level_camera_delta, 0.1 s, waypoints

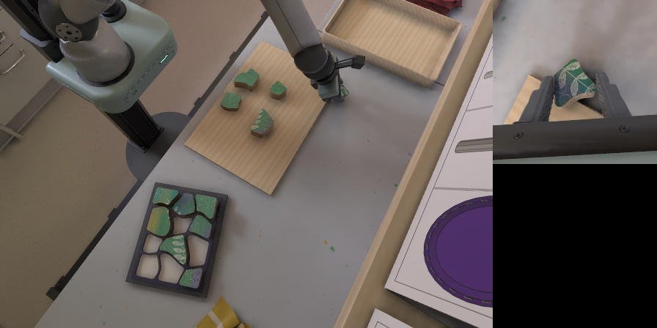R 252 714 474, 54 83 13, 1 15 -99, 45. Camera 758, -3 94 33, 100 3 0

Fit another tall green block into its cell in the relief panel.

R499485499500500500487
